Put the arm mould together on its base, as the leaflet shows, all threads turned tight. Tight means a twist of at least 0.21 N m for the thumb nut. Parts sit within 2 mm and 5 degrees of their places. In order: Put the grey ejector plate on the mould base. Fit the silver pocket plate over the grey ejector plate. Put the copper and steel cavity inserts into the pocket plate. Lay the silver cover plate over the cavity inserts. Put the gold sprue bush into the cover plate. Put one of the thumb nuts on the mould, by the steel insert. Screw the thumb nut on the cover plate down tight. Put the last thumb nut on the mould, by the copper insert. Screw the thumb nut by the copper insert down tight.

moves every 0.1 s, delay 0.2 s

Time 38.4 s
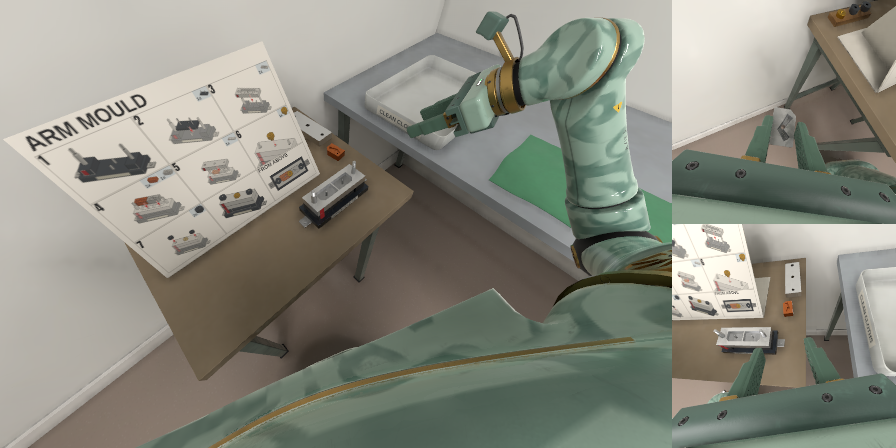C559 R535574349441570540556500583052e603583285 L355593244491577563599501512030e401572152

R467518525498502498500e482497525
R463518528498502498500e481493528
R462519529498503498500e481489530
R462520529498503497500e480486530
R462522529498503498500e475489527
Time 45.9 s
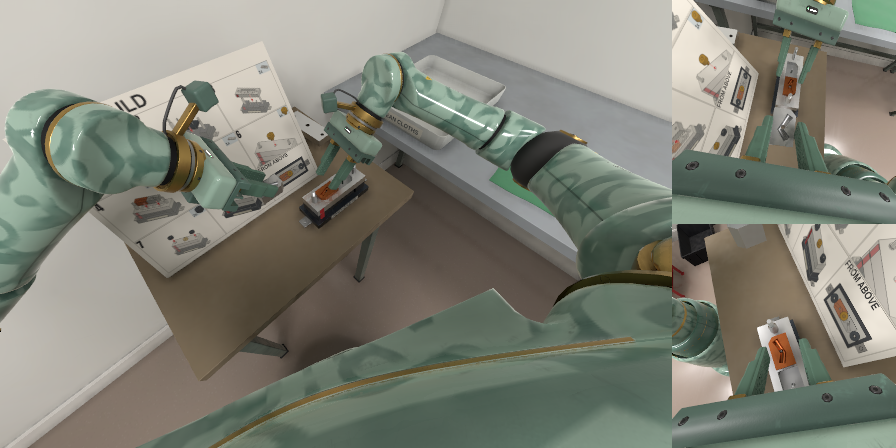C559 R493599338449580468447501585043e580566317 L465578317548577543566500425030e387568254

R506499534503532502509e510510489 L504501502e505504503
R505500537503532504500 L510506507
R502502539503532506509 L519509514
R499503542502532507500 L526510521
R495505545502530509505 L533510526
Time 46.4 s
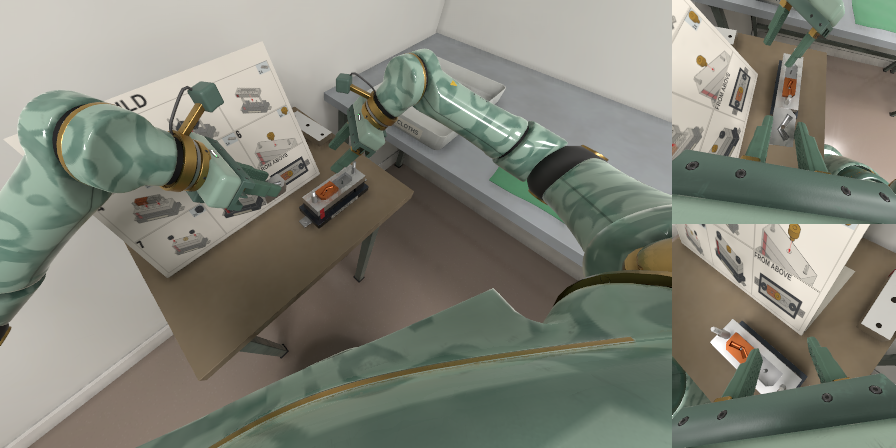C559 R497599355441581504500495600060e587570312 L467579318548577543566500425030e389569255

R490508551503530511500 L540511531
R485510553503527511500 L543513533
R480511552502522510500 L542516533e539497524
R477512548502517508500 L536519529501500500500e534497518
R473512546502513507500 L529522523
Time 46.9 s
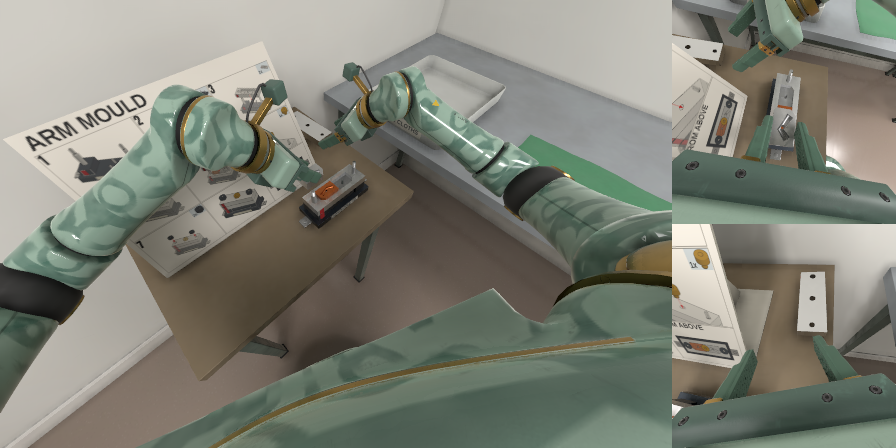C559 R493602379441570540552495585074e578578310 L484586332548577542566500425030e406570268

R472513541502509505500 L521522515
R474511533501505502500 L511519508e510502503
R478508525501503501500 L504513503e501498502
R483505518
R489504510
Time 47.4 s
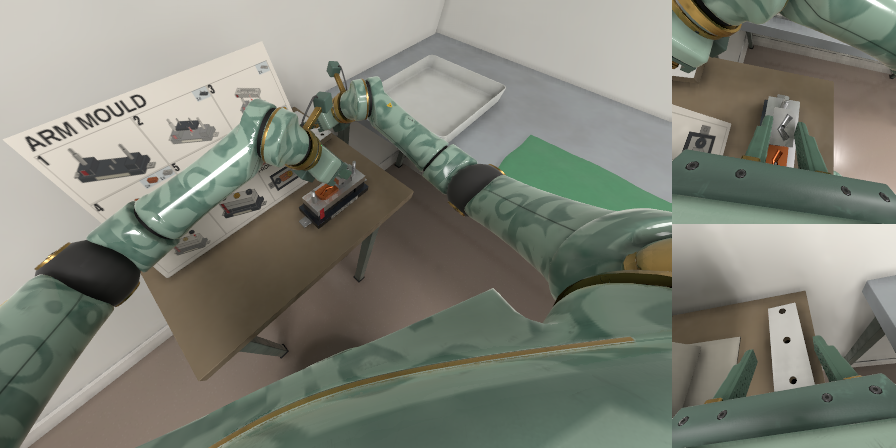C559 R481609401444563553568499573074e555579314 L498597343548577542566500425030e419571273

R495501503
hold
hold
hold
hold
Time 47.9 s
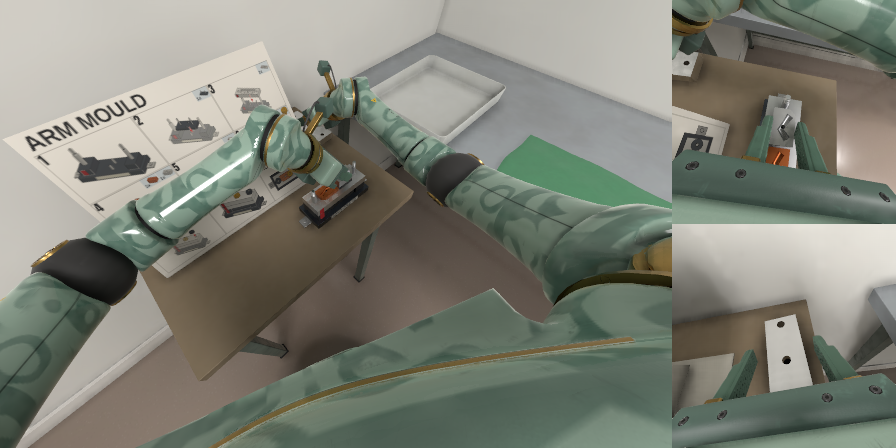C559 R476611407444563554569499572074e547576316 L498599343548577543566500425030e418570273

R499499500
hold
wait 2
L501500499
L501502500
L501505500
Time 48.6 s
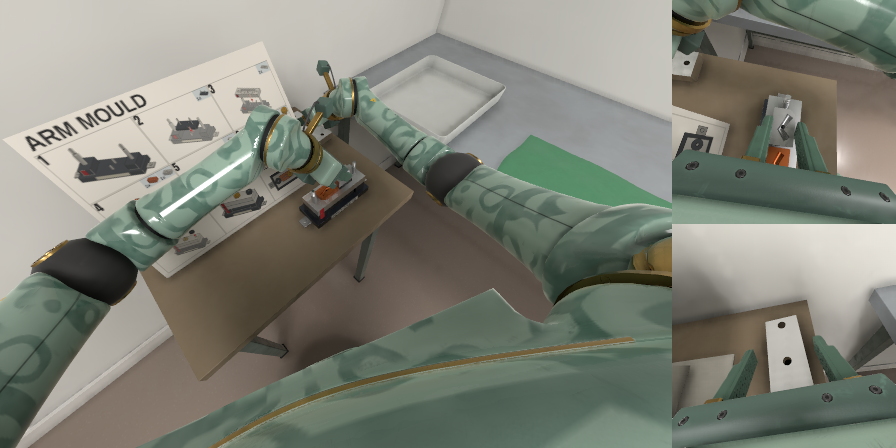C559 R476611407444563554569499572074e546576316 L498599343548577543566500425030e418570273

L500508499
L500509499
L500508500
L500505499
L500501499
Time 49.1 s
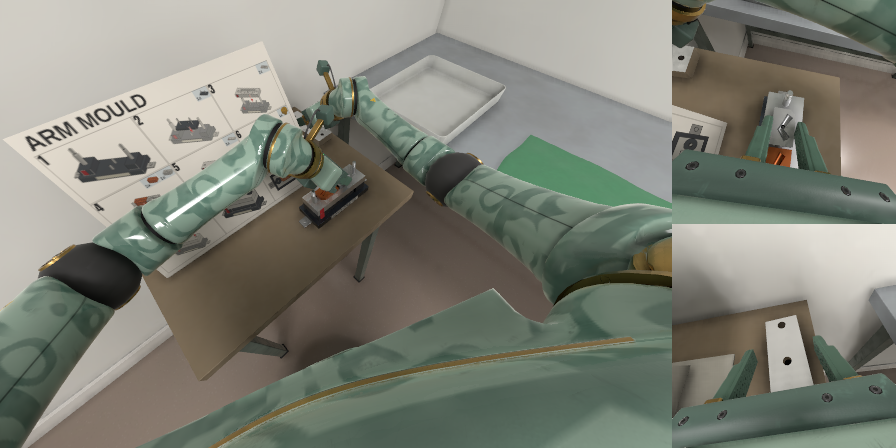C559 R476611407444563554569499572074e546576316 L498603343548577543566500425030e419572273

hold
R500500499
L500502499499500501510
hold
hold
hold
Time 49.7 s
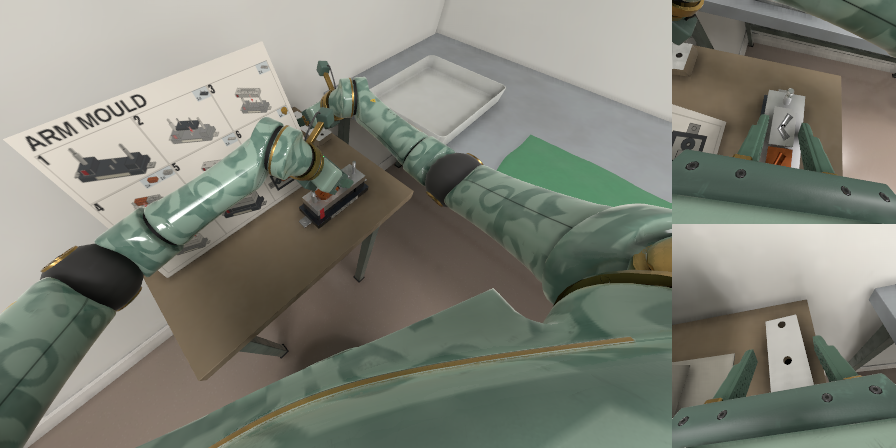C559 R476611407444563554569499572074e547576316 L498604343547577542566500425040e419572272

R500500499500500500495 L499498499
R500506499 L495491498500501500500
R500512499 L489484496
R500513499 L481480493500501499500
R500512499 L474478491500502499500
R500510499 L467477488499503499500
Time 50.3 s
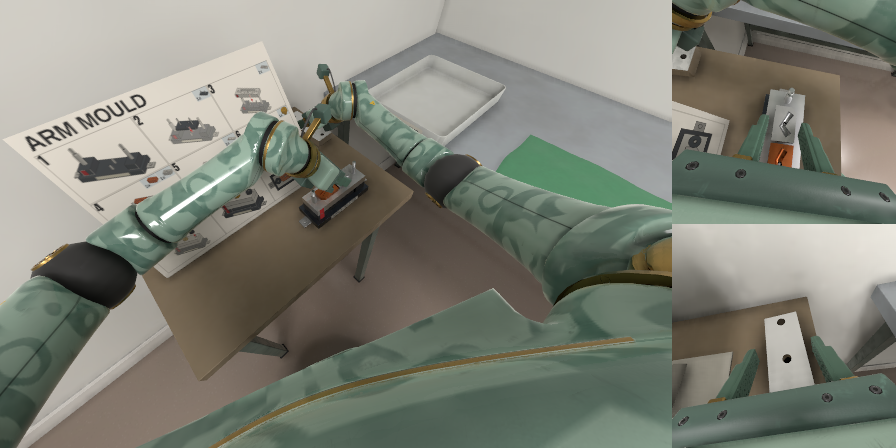C559 R476614406444563554569499572069e546577316 L496601343548577542566500425040e417571272

R500509499500500499497 L462474486499503500500
L458472485498503500500
R500501500500500500460 L456470484498504499500
R500499500500500500460 L454469483499505499500e465486480
R500499500500500500490 L453470482499505499500e467486479
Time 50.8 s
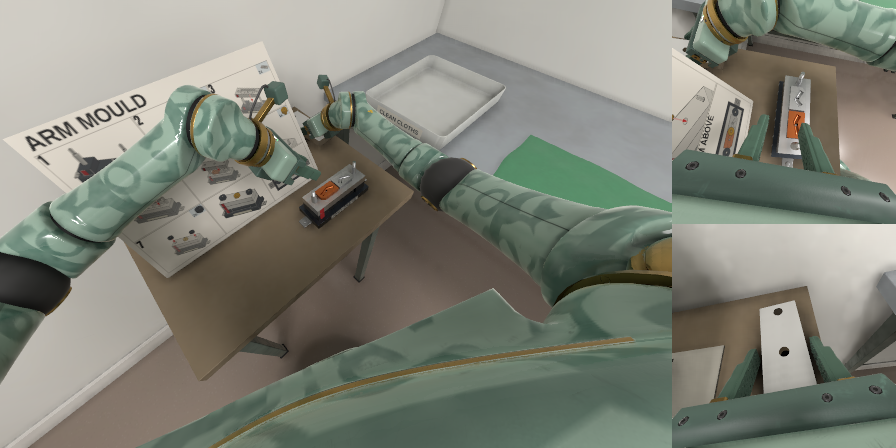C559 R476619406444563554569499573066e544578315 L479588336550577539563499422040e401565268

R500499500500500500490 L453470482498505499500e469483478
R501498499500500500490 L453471482498505499500e471481478
R505494494 L453471482498506500500e474481477
R511489488 L453472482498506500500
R518484481501499500500e532515491 L452471481498506499500
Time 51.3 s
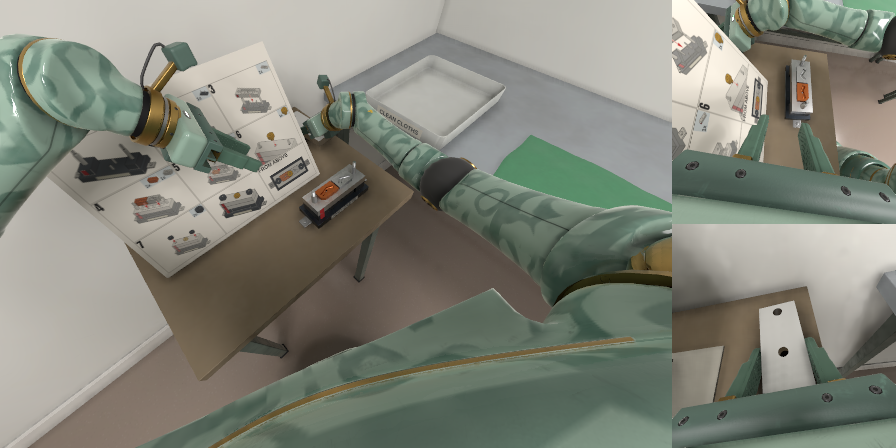C559 R476619406444563554569499573054e544578315 L455572327555577533556496417040e383557256

R523483474500498500500 L453473480498507499500
R528480467500497500500 L452474480498507499500
R532476461499495499500 L452474480498507499500
R533475457499492498500 L451476478498508499500
R531475456499489497500 L450477478499509500500
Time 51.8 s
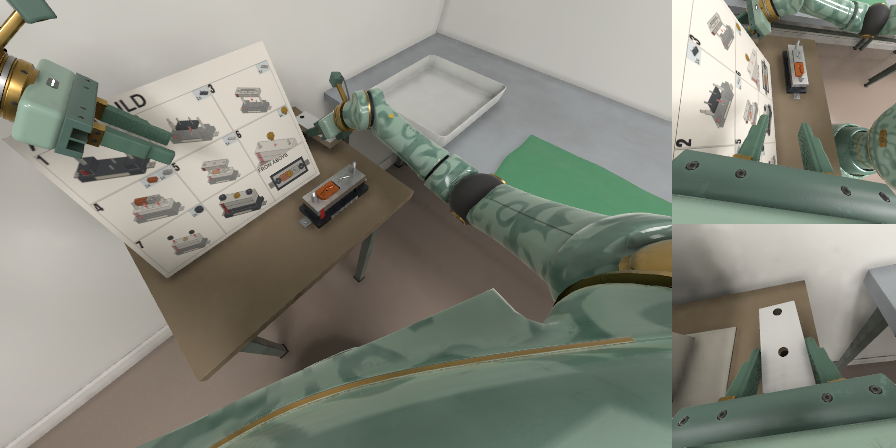C559 R485612396444564553568498574054e562584310 L430558317559577525546493411040e372547244

R529475454498485496500 L450480478499509500500
R526475454497480494500 L449482478499509500500
R519475456497473494500 L448486477500510499500
R511479461497469495500e518477505 L447490477501511499500
R502483469497467496500e503482510 L447499479502510500500
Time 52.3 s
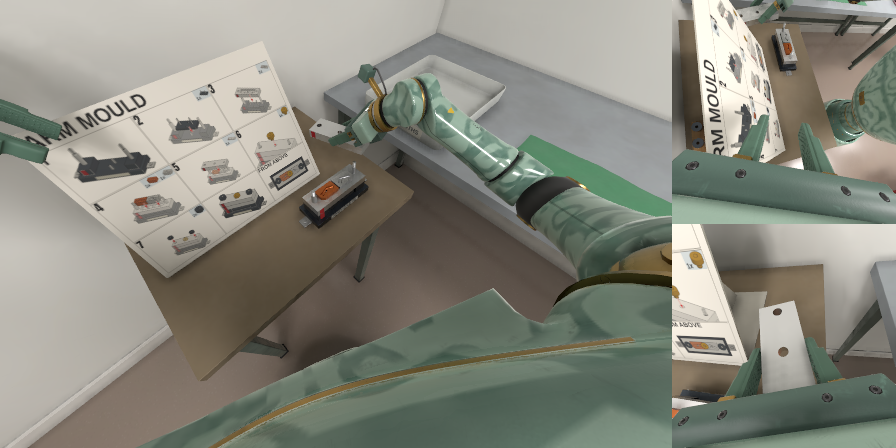C559 R501600373438569538550497587054e587578306 L405547306563576514532491406040e366536234

R496486476498465498500 L449508481503508500497
R490489483498465500500 L458521487504503499500
R486492487498465502500 L467532495506498499500
R482495492497466504500 L478544506507491499500
R481498496497467506500 L487550514507485498500
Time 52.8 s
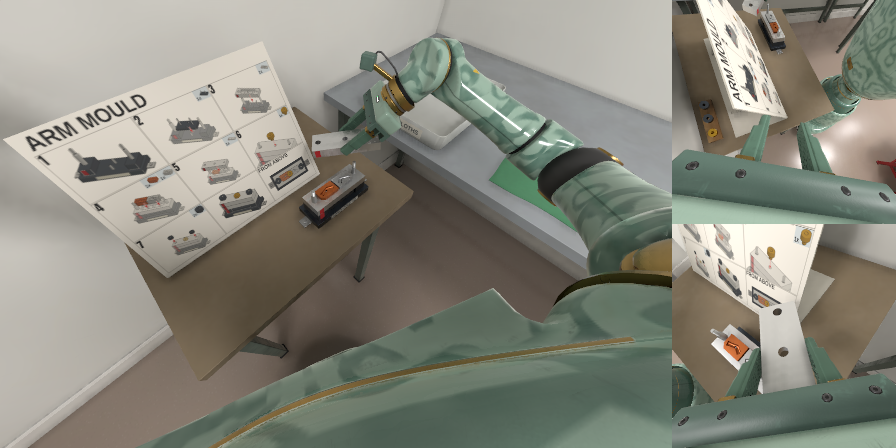C559 R501592358432573495493501600054e588568312 L380548296567574509518496402037e364531227

R480500498497471507500 L495551521506480497500
R481501500498475508500 L500550527505477497500
R486503501499482506500 L502548532504475497500
R491504502499489504500 L503546535504474496500
R495503501500495503500 L503543539503473496500
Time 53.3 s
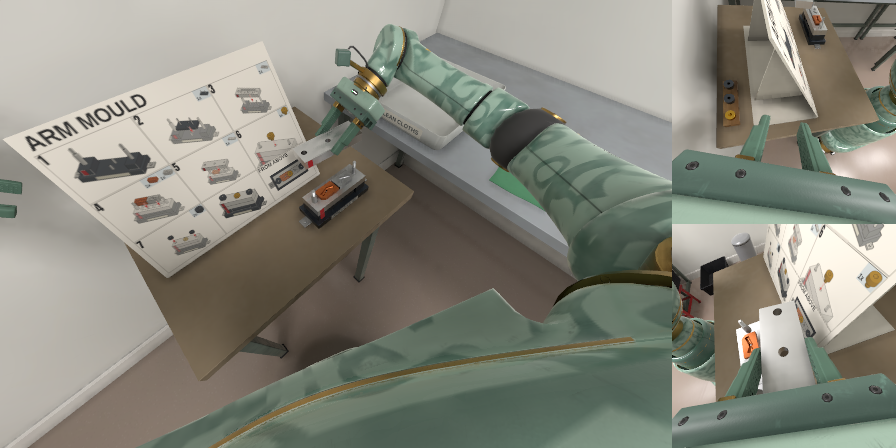C559 R491592356439564453441503581054e567560323 L373573305563570534544505410037e364545219

R498500500500498501500 L502540541502473496500
L500536542502475496500
L499533542502478496500
L498526537501482497500
L498519531501486498500
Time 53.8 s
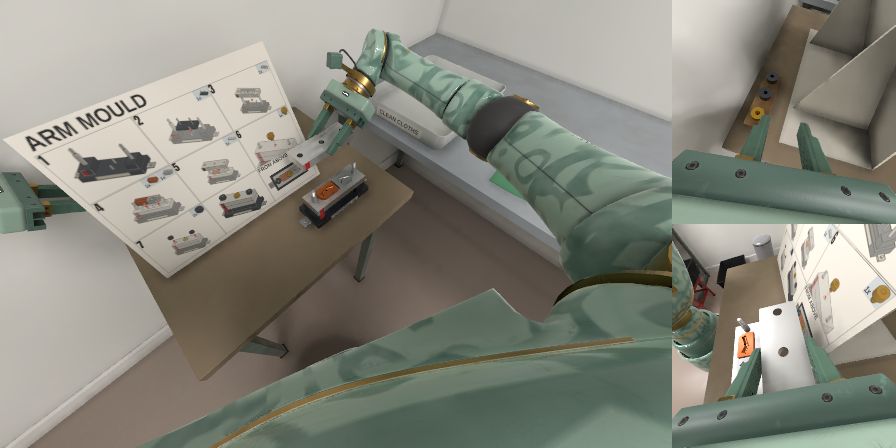C559 R489593357442561446433502574054e559558325 L373596325545564562579503439037e367558221

R501498499500500501500 L498513524501490499500
L499509517500493500500
L500504509
L500501503
hold
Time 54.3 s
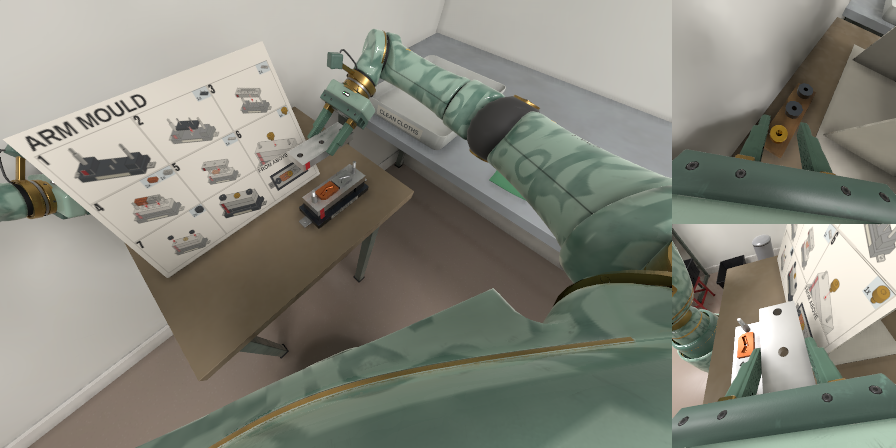C559 R489593357442561446433501574054e559558325 L372606339533562571591500458037e372565231

hold
R503499492
R507499484
R511499474
R513498469
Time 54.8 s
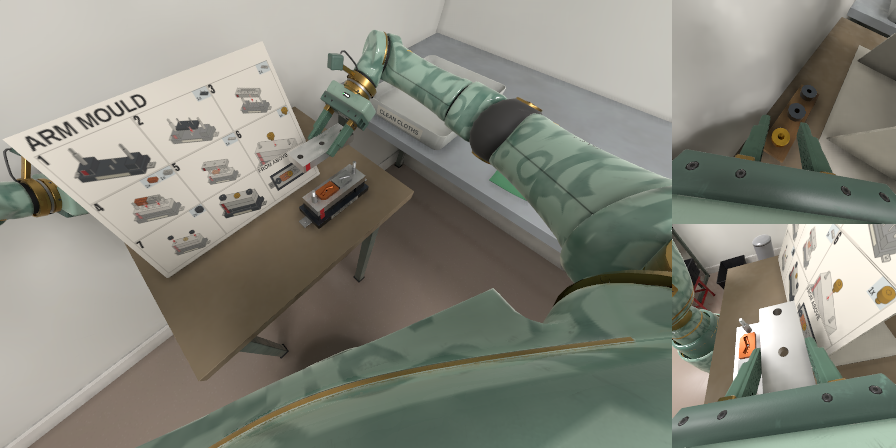C559 R489593355442561446433501574054e560558325 L372607340532562571591500459037e373565232

R513499468e530516486
R512499472
R509500479
R505501487
R503504493
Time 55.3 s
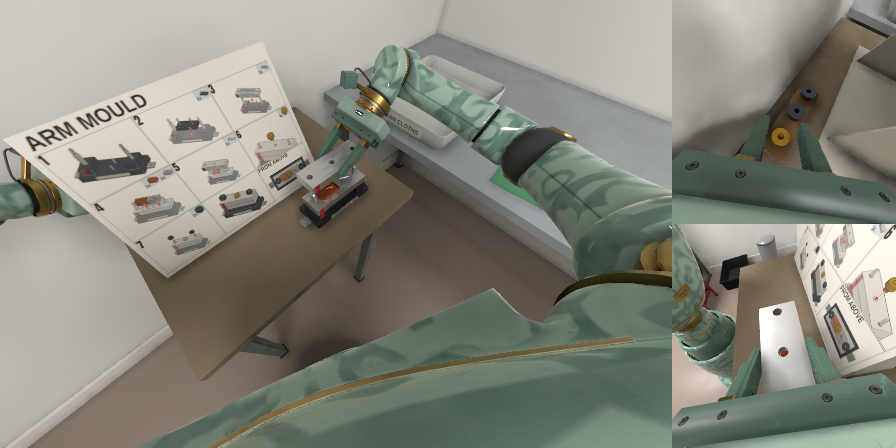C559 R495594340442562447433501574054e576566319 L372607340532562571591501459037e372565232

R501507497
R500512499500500499500
R500515500
R500515500500500500500
R501512500
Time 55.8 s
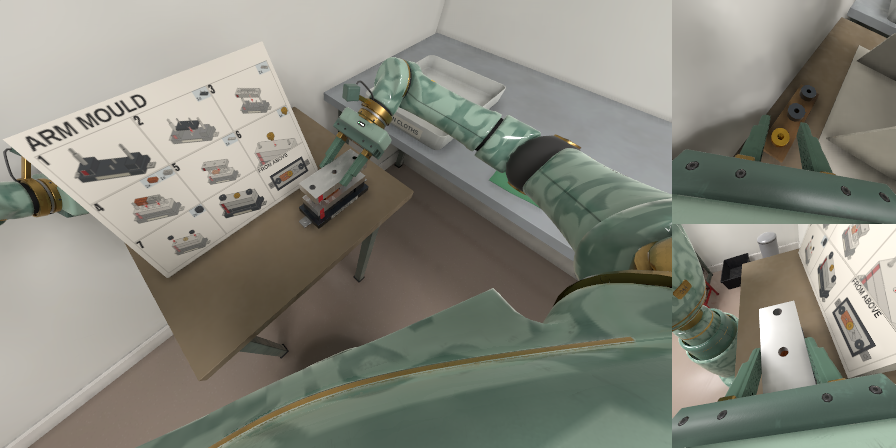C559 R496598338443562446433502574054e578568317 L372607340532562571591501459037e372565232

R500511499
R500508499
R501504500
hold
hold
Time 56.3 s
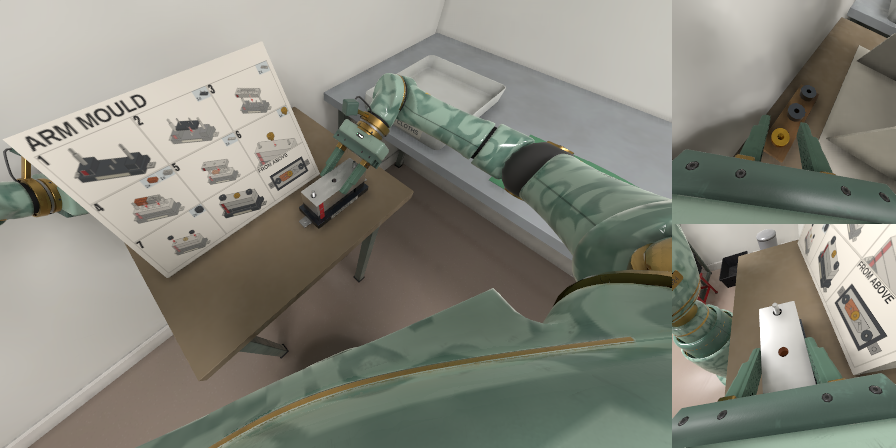C559 R496604338442561446433502574054e577570316 L372607340532562571591501459037e372565232

R500500499
R500501499500500500510 L500500500
R500501499501500500509 L500505499
R500500499 L500510499
R500493500 L501513499
R500487500 L501512499
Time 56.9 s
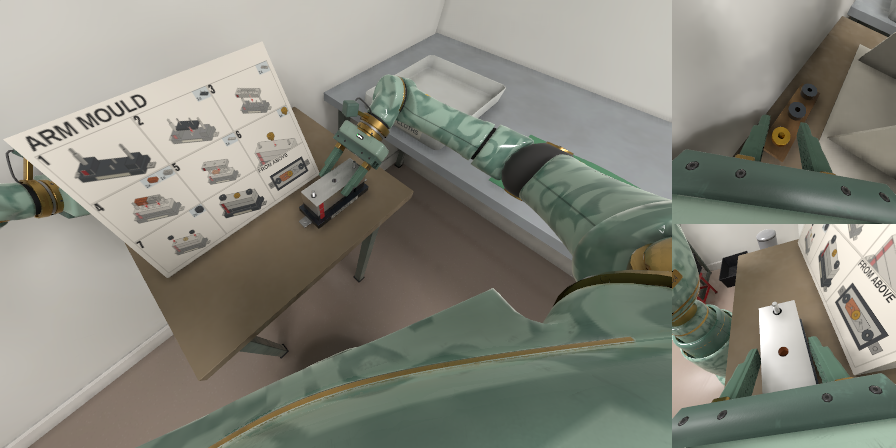C559 R496605338442562446433501574063e577570315 L372608340532562571591501459037e373565232

R500484499502500499500 L500507499
R501485498505499498500 L500501500500500499464
R503485499508499497500
R504486501509498496500
R507487502511497495500
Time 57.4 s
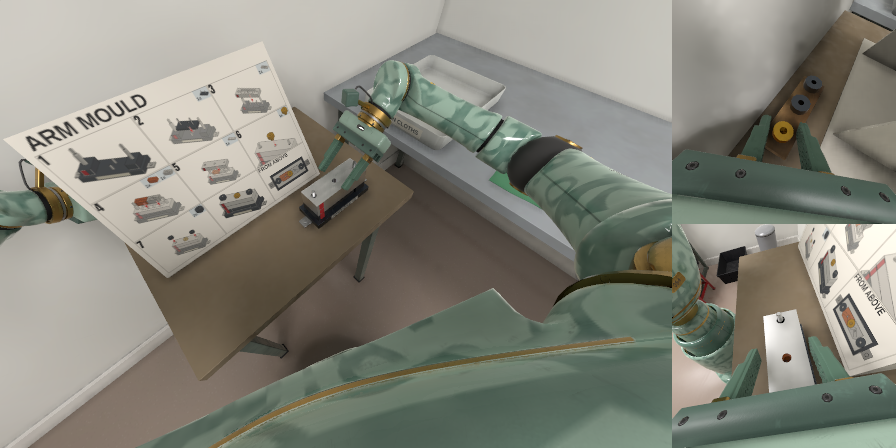C559 R496599338444565449432499573063e579568316 L372612340533562571591500459025e374567233

R509487504512496494500 L500498499
R513487506513495494500 L500491499
R517488508514493493497 L499483497
R522488510515491493500 L497479488501501500500
R525489512515489492500 L494480478501503500500
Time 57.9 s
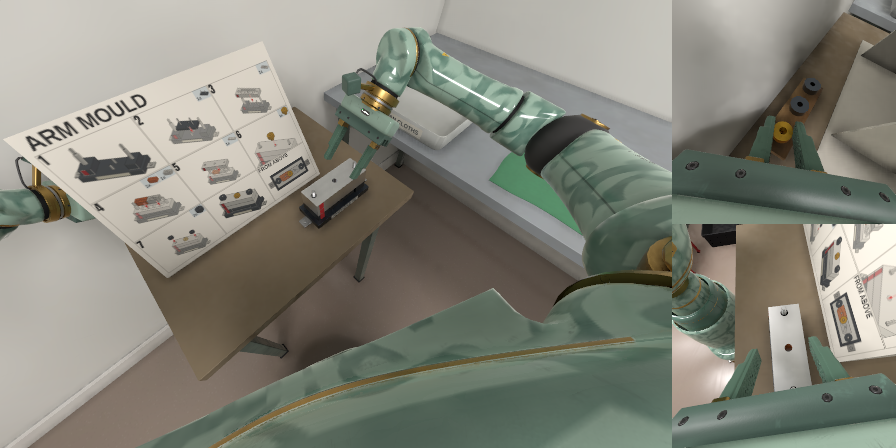C559 R501592340454580461427491568063e582561318 L372610340533562571591500459024e374567232

R528489514514486492500 L493477468500505499500
R529490515513485493496 L493472463500506499500
R532490515512484493500 L494467456500509499500
R532491515512483493500 L497463452500511499500
R532492515511483494500 L502461452499514499500
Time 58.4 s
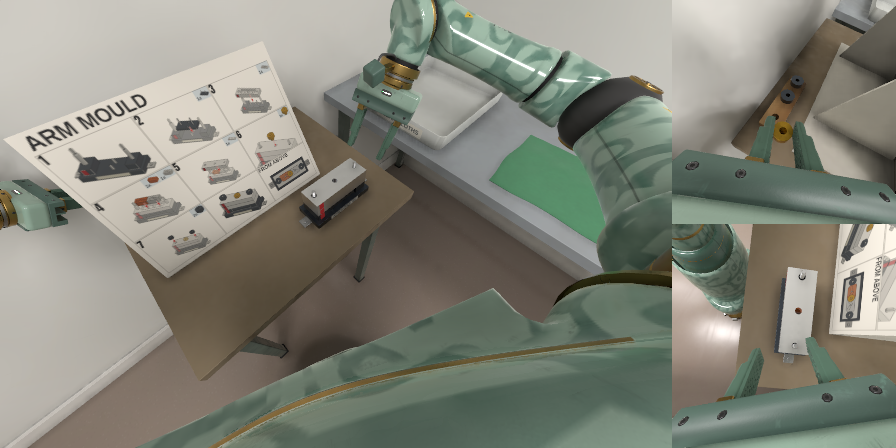C559 R515586347473593474412487546056e587549320 L369598326537562569588500453024e368561221

R532494514510482494495 L508460452499517499500
R532495514509481494500 L517459454499522499500
R531495512508481495500 L524459456499525499500
R529496510507481496500 L532461462499528500500
R527498507506482497496 L540464467498530501500
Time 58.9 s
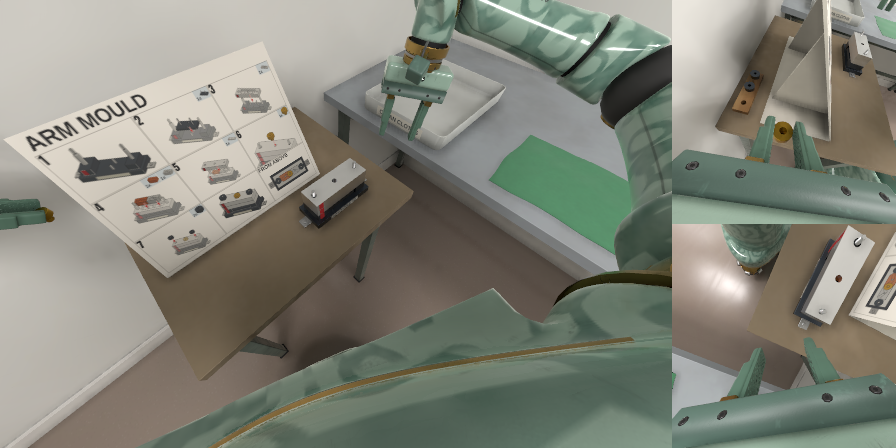C559 R531583355490598485401492513051e592539319 L373577302556562555570499429024e363548204

R523500504506483497500 L547469474498531502500
R519501500506484497500e514477490 L551474481498531502500
R514502495505486498500e514470489 L554479489498529502500
R511502489504488499500e512473489 L558483495498528502500
R505505485504490499500e511487490 L561488501499525502500
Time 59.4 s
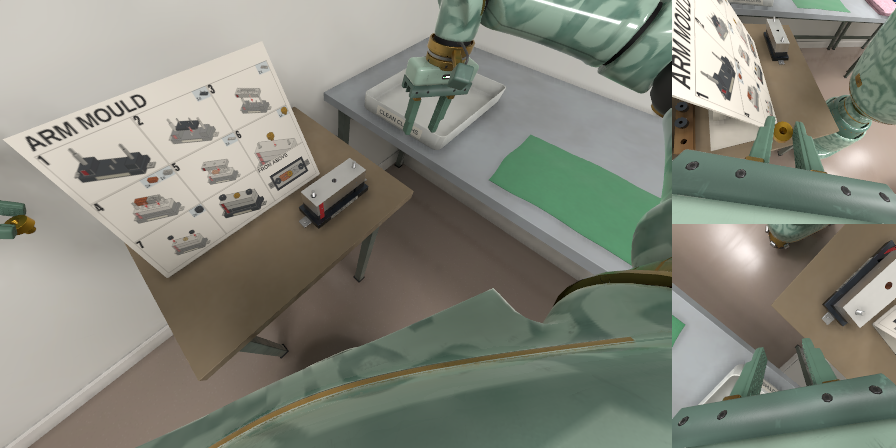C559 R543582357498600494402497482047e599532314 L395562288574565518526498404024e362544207

R501505483503492499500e509495492 L561492506499521502500
R497505484502495499500 L561496511499515502500
R496503487501497499500 L560500516500511502500
R497502491 L559504520500506501500
L557507522
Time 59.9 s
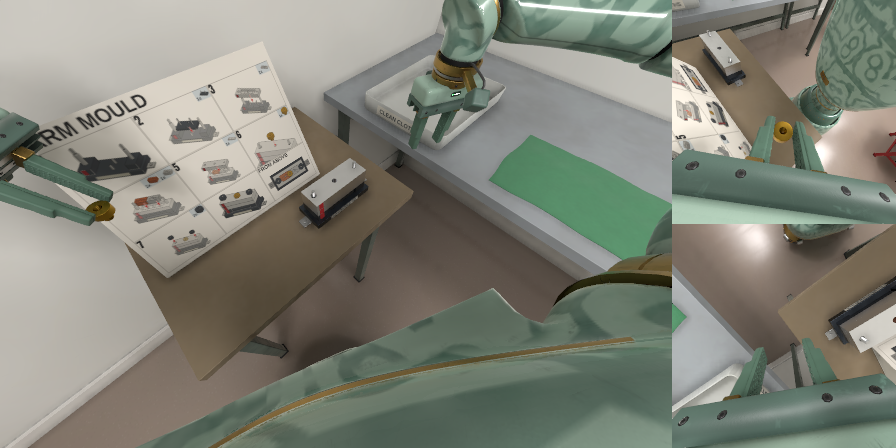C559 R544585350500600500406500467047e604525310 L426558291572568489489495401024e366546231

L556510525500497500500
L555513528501493499500
R500499500 L553516530502489499500
L551519532502486498500
L549522534502483497500
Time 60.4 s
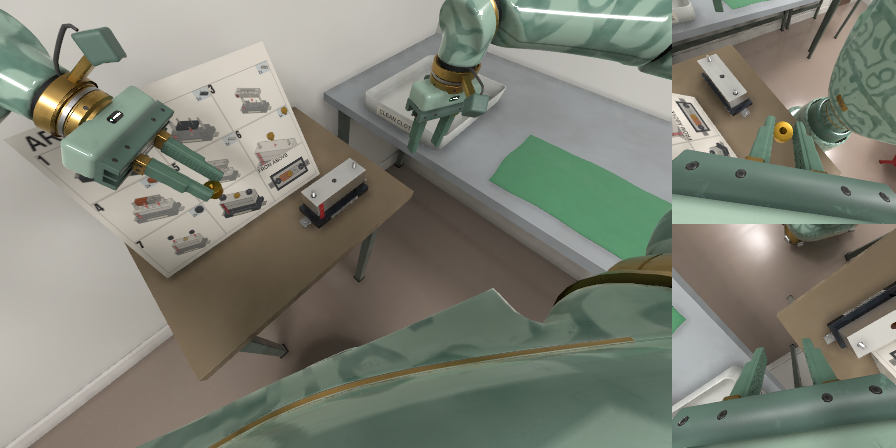C559 R544585348501600499406501467047e604525310 L455563304571569489490495401024e379552253

L546524536502480497500
L543527537503478497500
L541530538503477497500e531531509
L536531536503477497500
L532532534503478497500
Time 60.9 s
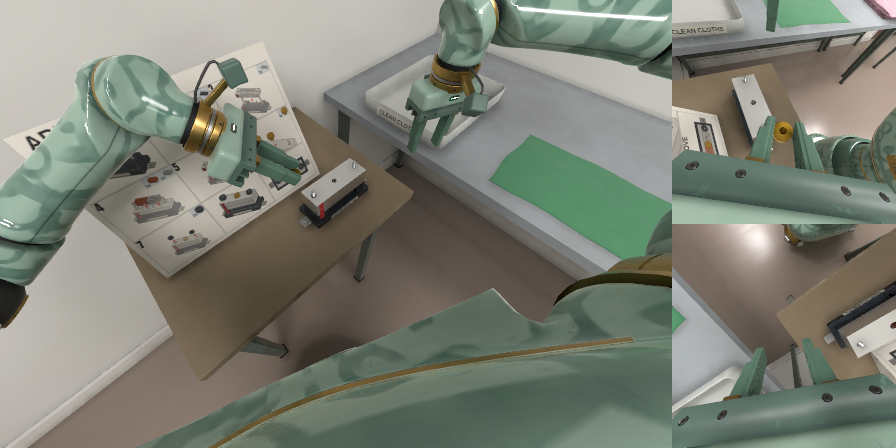C559 R544585348501600499406501467047e604525310 L480576322573567514522497402024e394563263

L524529530503481497500
L517525524502485498500
L511520518502489498500
L507515513501491499500
L503509507
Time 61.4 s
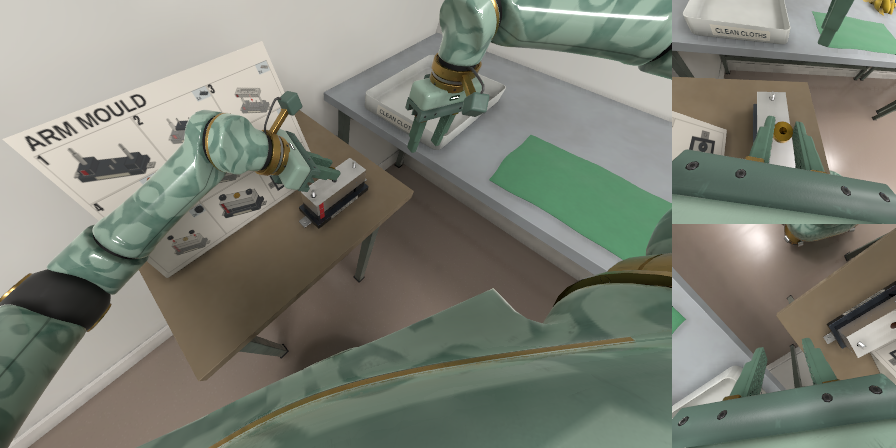C559 R544585348501600499406501467047e604525310 L493590337567563539551499414024e408576266

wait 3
L500499500
hold
hold
R501500500
hold
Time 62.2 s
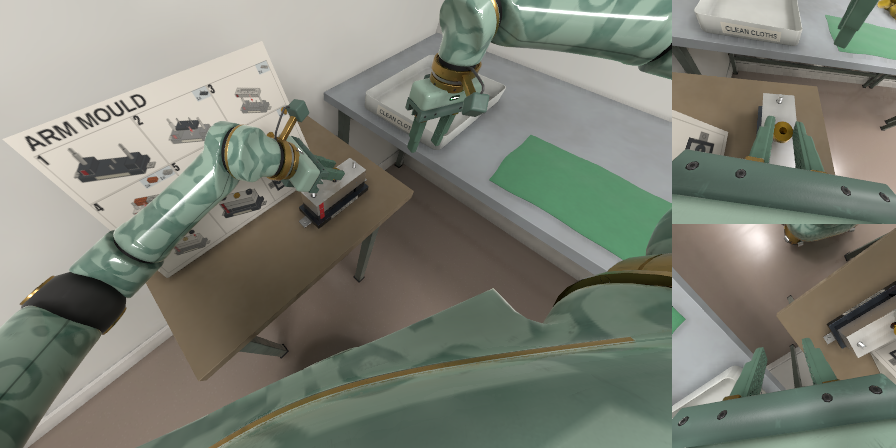C559 R544585348501600499406501467047e604525310 L495594340565563543556499417024e412578265

hold
R500499499
L500500499
L500504499
L500508499
L500510499
L500509499
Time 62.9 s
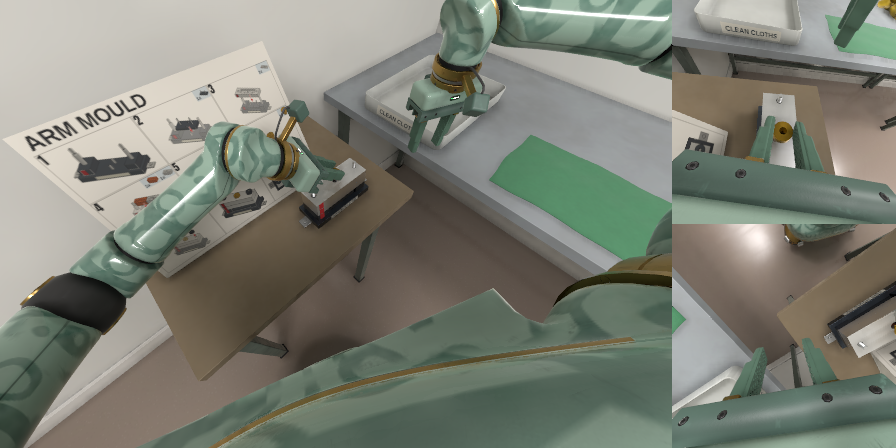C559 R544585348501600499406501467047e604525310 L495594340565563543556499417024e412579265

L500506500
hold
hold
L500500500500499500511
hold
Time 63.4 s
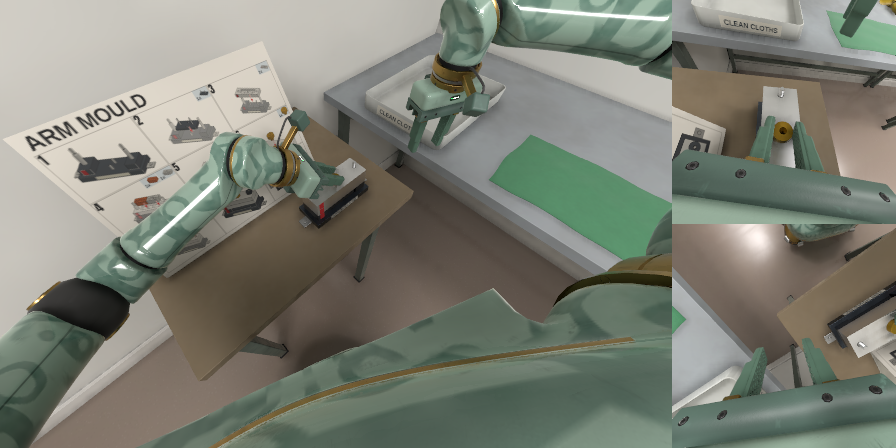C559 R544585348501600499406501467047e604525310 L495598340565563543556500417024e412580264

L500500499
hold
L499496498
L498490497
L494484493499499500500
L489482485498498500500
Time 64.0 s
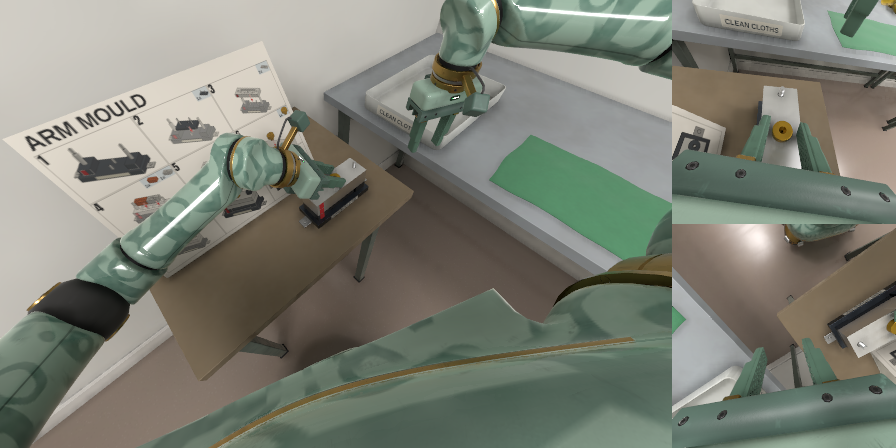C559 R544585348501600499406501467047e604525310 L494598340565563544556499417035e412580264

L482481478497497501500
L475479473496497501500
L469477470496498501500
L463477467496499501500e466490481
L460477466496500501500e465488477
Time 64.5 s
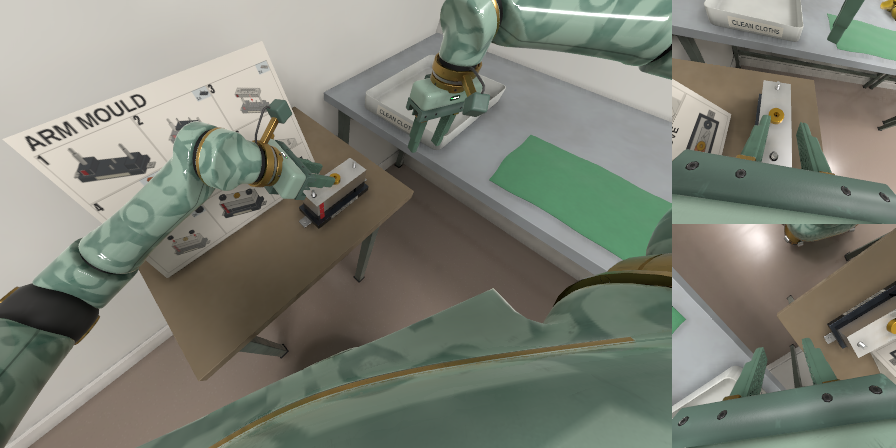C559 R544585348501600499406500467047e604525310 L487589331562565544560497420035e403577261

L457478467496501501500e464486474
L456479469497503501500e465484471
L454481469498505501500e466484467
L453482470498506501500
L451483471499507501500
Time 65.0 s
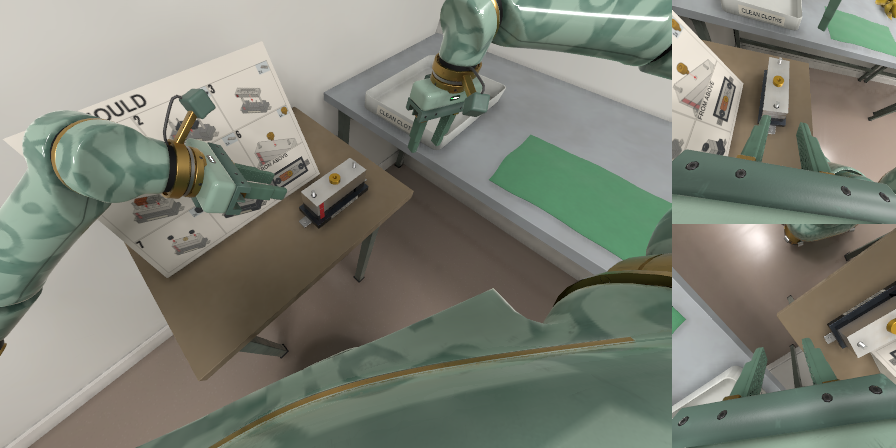C559 R544585348501600499406500467047e604525310 L466577315561568540560493420035e385571249

L450484472500508501500
L450485473500509500500
L450486475500510500500
L449487477501510500500
L447489479502510499500
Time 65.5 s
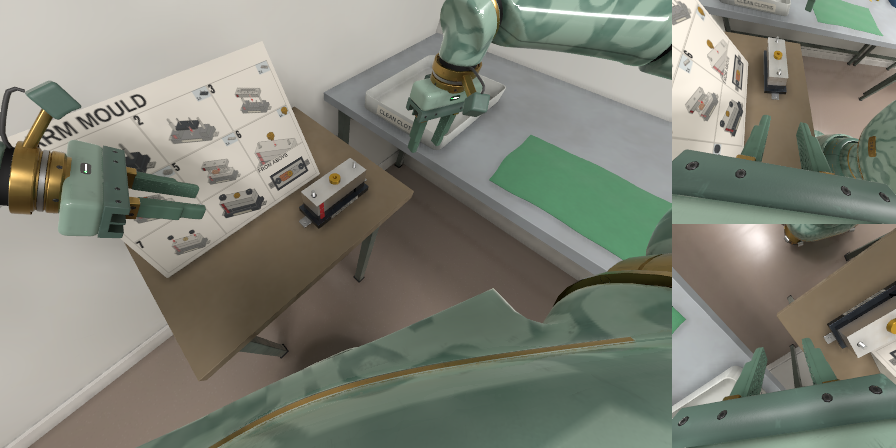C559 R544585348501600499406500467047e604525310 L442568300565569532549494413035e370561228

L446491481503510499500
L445493484503509499500
L444495487503508498500
L443498491504506498500
L442502496504503498500
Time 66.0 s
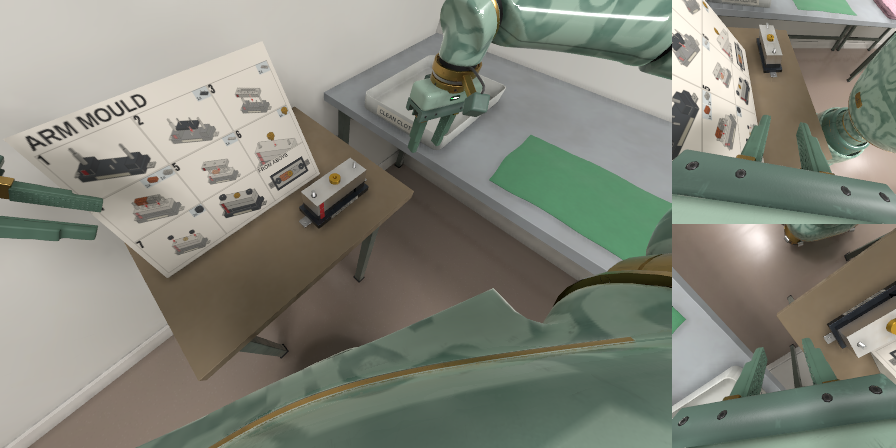C559 R544585348501600499406500467047e604525310 L415563289570568523534497406035e364551210

L444507504504499498503
L447513515504493498500
L453521526503487498500
L461527536502482498500
L472532543501478499500
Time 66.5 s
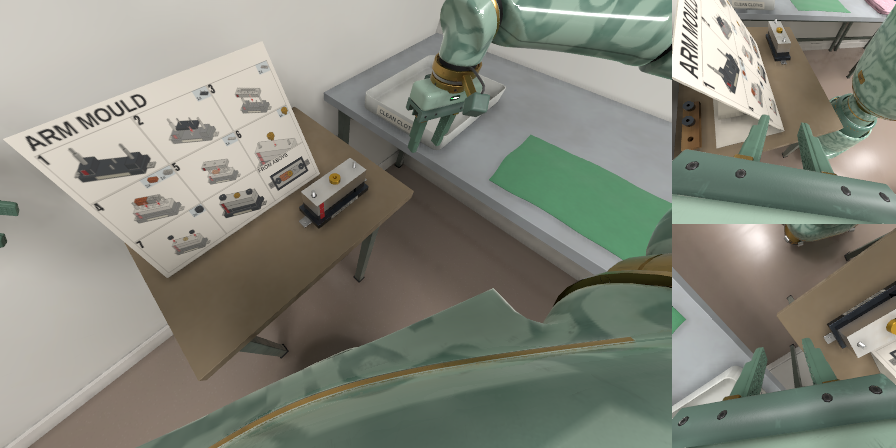C559 R544585348501600499406501467047e604525310 L386565289573563527533502405038e363548207

L482534548501476499500
L491534550501476499500
L497534550500477499500
L502533550500479500500
L506533550500480500500
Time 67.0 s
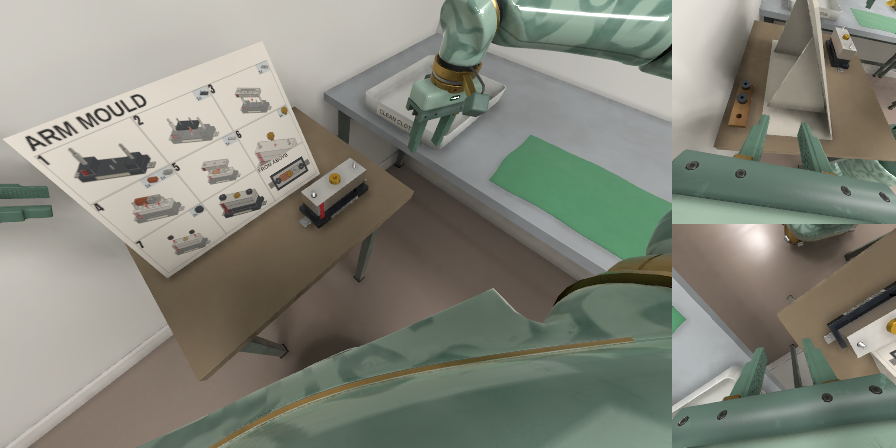C559 R544585348501600499406501467047e604525310 L373581311561560552564502423038e366557216

L509533548500482500500
L511531545500484500500e519523528
L511526538500487500500
L510521530500490500500
L508515523500493501500
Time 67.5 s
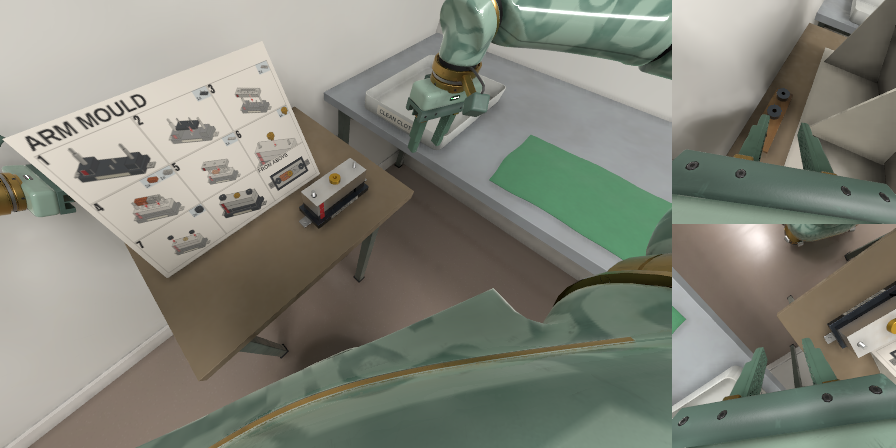C559 R544585348501600499406501467047e604525310 L376597335542560568585500447038e373568229

L507513519500494501500
L505509514500496500500
L503505507
hold
hold
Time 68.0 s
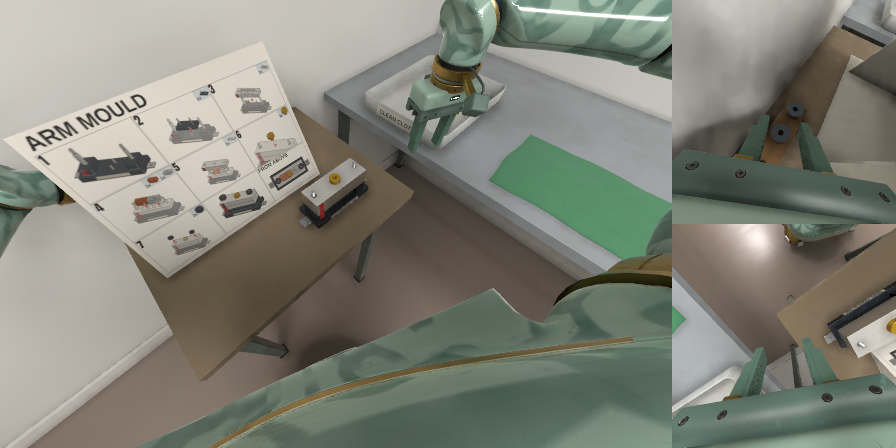C559 R544585348501600499406501467047e604525310 L380606348533560572591500458038e380573238

hold
L500504500
L500508500
L500510499
L500508499
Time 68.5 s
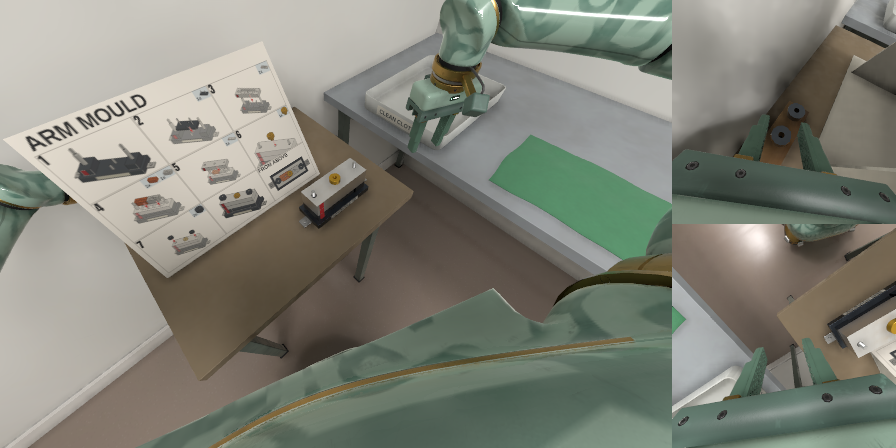C559 R544585348501600499406501467047e604525310 L380608348533560573591500459038e380573238

L501507500
L501507500
hold
L499501499500499500462
hold
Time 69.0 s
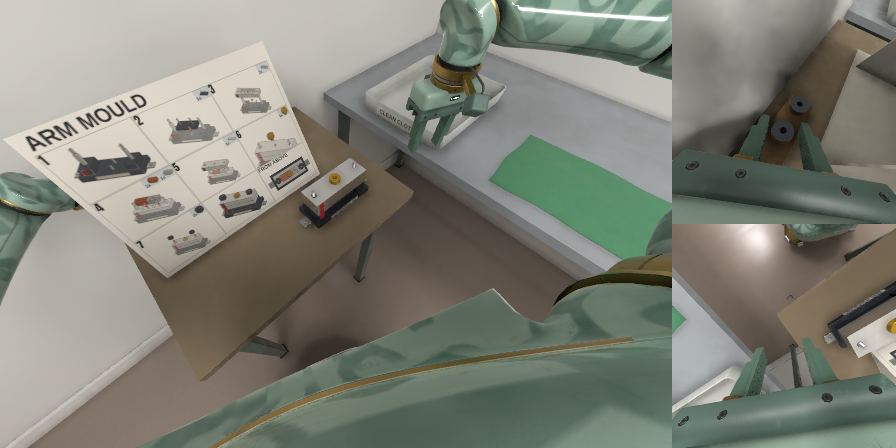C559 R544585348501600499406501467047e604525310 L380612348533560572591500459038e381575239

hold
hold
L500498499
L499492495500501500500
L497486488500503500500
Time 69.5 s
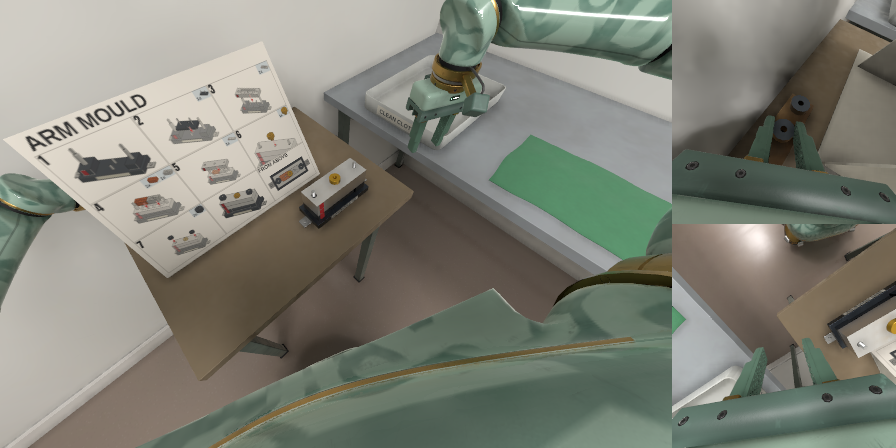C559 R544585348501600499406501467047e604525310 L380612348532560573591500459025e381575239

L495481479500504500500
L492478471499506500500
L491474462499508500500
L490470455499511500500
L491466450499513500500
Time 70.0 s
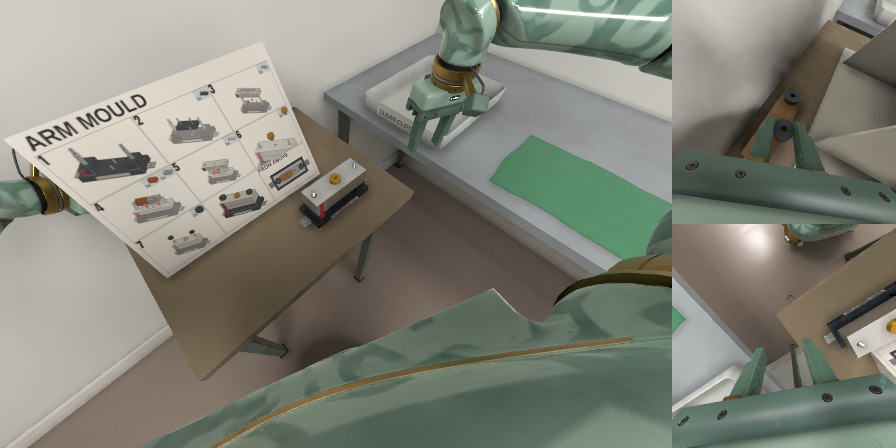C559 R544585348501600499406501467047e604525310 L377604339537561570589500453025e376572232

L492463448498515500500
L495461448498517500500
L499460448498519500500
L506457448497522500500
L513456451497523500500
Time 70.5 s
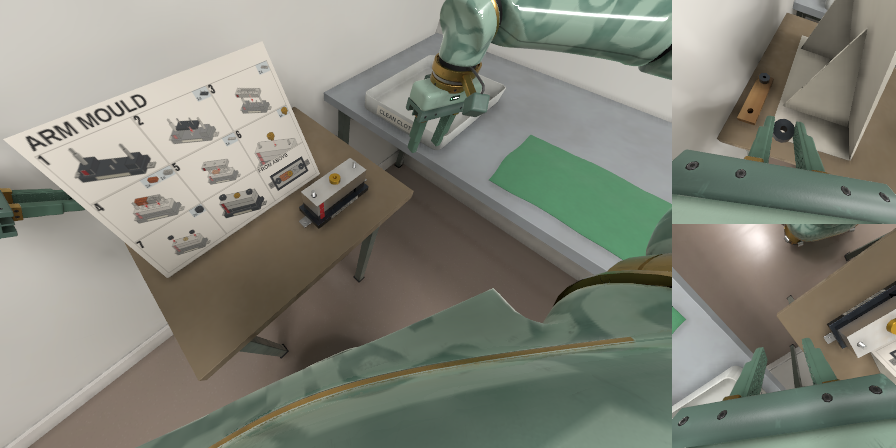C559 R544585348501600499406500467047e604525310 L374585313552563558574500433025e367561214

L524456457496524499500
L535460466496523498500
L547465480496519498500
L556472494496514498500
L561482507496509498500
